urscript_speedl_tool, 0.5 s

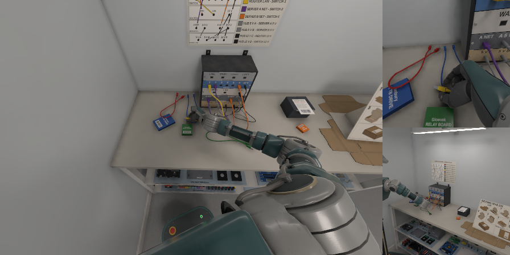R -14 614 501, -64 74 19, 28 -1 96, 11, tips 15 28 124, 15 65 125, 6 43 74, -10 40 66, -21 39 60. Base. Camera 632, 0 82 58, 100 0 0

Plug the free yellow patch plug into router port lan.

speedl(in_tool([0.000, 0.000, 0.000, 0.00, 0.00, 0.00]), a=5)
rq_move(244)
set_thumb([0.000, 0.010, 0.000])
set_index([0.001, -0.011, 0.000])
set_middle([0.000, 0.000, 0.000])
set_ring([0.000, 0.000, 0.000])
set_little([0.000, 0.000, 0.000])
set_base([0.000, 0.000, 0.000])
